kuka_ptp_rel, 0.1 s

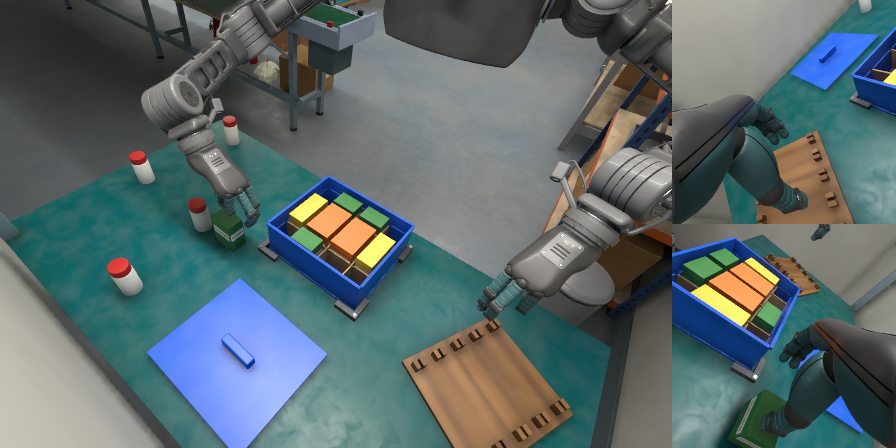R joints 43 39 -42 80 84 -75 -59, 573 -211 114, 1 -1 -100, 17 99 0, 69, tips 15 5 125, 24 89 126, 6 89 126, -10 40 66. L joints 44 69 -52 111 65 -53 14, 535 296 178, 0 0 -100, -90 44 0, 70, tips 15 -4 124, 24 -89 126, 7 -89 126, -10 -40 66. Torso joints 398. Base. Camera 922 167 630, -61 -27 -74, -48 87 8

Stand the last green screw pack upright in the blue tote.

R: PTP_REL {A1 0.19, A2 0.30, A3 0.35, A4 -1.04, A5 0.49, A6 -0.43, A7 -1.20}
